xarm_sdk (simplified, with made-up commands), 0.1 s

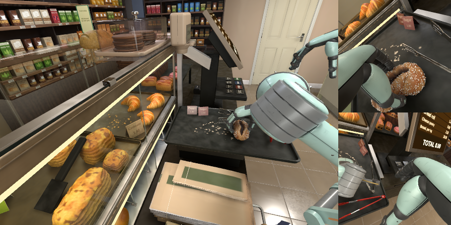R 378 67 1262, 0 0 -100, 100 0 0, 96, tips 15 -12 123, 21 106 124, 4 106 125, -13 107 122. L 490 220 1013, 4 3 -100, -78 -62 -5, 46, tips 15 -16 124, 21 -77 126, 4 -77 125, -13 -73 122. Camera 122 749 1444, 76 -41 -50, -49 -87 -4
right.set_servo_cartesian([378.3, 67.1, 1262.3, -179.9, 0.1, 89.9])
right.set_gripper_position(850)
right.move_thumb(14.9, -12.0, 123.1)
right.move_index(21.1, 105.6, 124.2)
right.move_middle(3.9, 106.3, 125.3)
right.move_ring(-12.6, 106.7, 121.6)
left.set_servo_cartesian([489.6, 220.0, 1013.4, -177.3, -0.2, -51.6])
left.set_gripper_position(405)
left.move_thumb(15.2, -15.9, 124.4)
left.move_index(21.0, -76.7, 125.7)
left.move_middle(4.2, -76.7, 125.3)
left.move_ring(-12.7, -72.7, 122.2)

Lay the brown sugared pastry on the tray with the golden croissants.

right.set_servo_cartesian([378.0, 66.9, 1262.5, -180.0, 0.1, 90.0])
left.set_servo_cartesian([494.4, 232.3, 1040.6, -175.5, -0.4, -51.2])
left.set_gripper_position(371)
left.move_thumb(15.3, -18.2, 124.3)
left.move_index(21.0, -74.7, 125.5)
left.move_middle(4.1, -76.4, 125.2)
left.move_ring(-12.6, -71.7, 121.9)
